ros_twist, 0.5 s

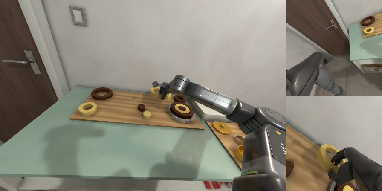R 569 -475 121, 26 -15 -95, 81 -50 30, 20, tips 15 28 124, 24 63 125, 6 63 126, -10 41 58, -21 40 52. L 374 351 377, 0 0 -100, -100 0 0, 96, tips 15 12 123, 21 -106 124, 4 -106 125, -13 -107 122, -28 -104 102. Base. Head -32 21. Camera 187 -50 443, 69 -50 -52, -52 -85 12

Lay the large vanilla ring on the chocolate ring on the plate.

right_twist: {linear: {x: -0.198, y: -0.091, z: 0.017}, angular: {x: -0.01, y: 0.00, z: -0.33}}
right_gripper: {position: 0.005}
right_thumb: {thumb_x: 0.000, thumb_y: 0.000, thumb_z: 0.000}
right_index: {index_x: 0.000, index_y: 0.000, index_z: 0.000}
right_middle: {middle_x: 0.000, middle_y: 0.000, middle_z: 0.000}
right_ring: {ring_x: -0.002, ring_y: 0.001, ring_z: -0.001}
right_little: {little_x: -0.001, little_y: 0.002, little_z: -0.001}
left_twist: {linear: {x: -0.002, y: -0.001, z: 0.001}, angular: {x: 0.00, y: 0.00, z: 0.00}}
left_gripper: {position: 0.096}
left_thumb: {thumb_x: 0.000, thumb_y: 0.000, thumb_z: 0.000}
left_index: {index_x: 0.000, index_y: 0.000, index_z: 0.000}
left_middle: {middle_x: 0.000, middle_y: 0.000, middle_z: 0.000}
left_ring: {ring_x: 0.000, ring_y: 0.000, ring_z: 0.000}
left_little: {little_x: 0.000, little_y: 0.000, little_z: 0.000}
cmd_vel: {linear: {x: 0.000, y: 0.000}, angular: {z: 0.000}}
head: {pan: 0.00, tilt: 0.00}
